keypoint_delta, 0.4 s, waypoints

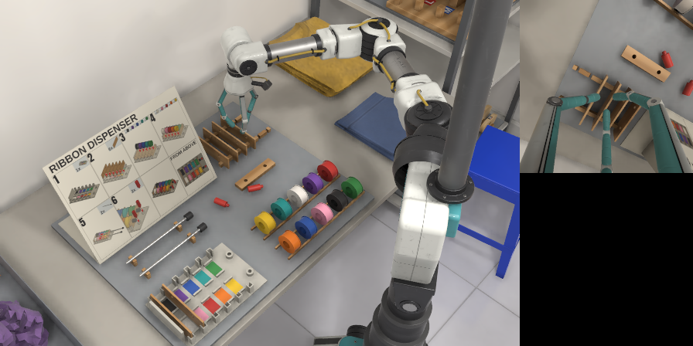R -64 1349 1381, 0 100 -1, -70 -1 -71, 30, tips 0 -21 200, 19 10 200, -19 11 200. Base. Camera 1449, 0 75 66, 100 0 0

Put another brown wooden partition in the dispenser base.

R490520537499500503499501503t500500500i500500500m500500500 B500500500
